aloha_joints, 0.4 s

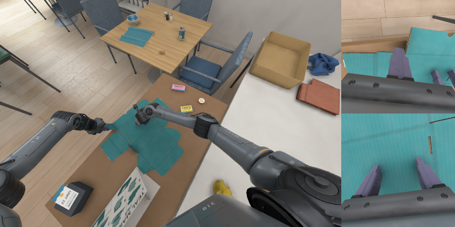R joints 46 3 -62 57 -44 -49 -100, 586 37 19, 36 13 -92, 35 -94 0, 70. L joints 82 31 -117 60 -49 15 -35, 607 268 65, 8 -20 -98, 34 -92 22, 0. Torso joints 478. Base. Camera 215 -26 809, 38 -18 -91, -42 -91 0
[1.426, 0.545, -2.034, 1.052, -0.856, 0.269, -0.603, 0.00, 0.801, 0.058, -1.084, 0.989, -0.776, -0.863, -1.740, 0.75, 0.478, 0.000, 0.000, 0.000]

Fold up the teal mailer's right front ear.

[1.404, 0.520, -1.999, 1.029, -0.826, 0.291, -0.590, 0.00, 0.793, 0.058, -1.096, 0.973, -0.753, -0.846, -1.750, 0.74, 0.477, 0.000, 0.000, 0.000]
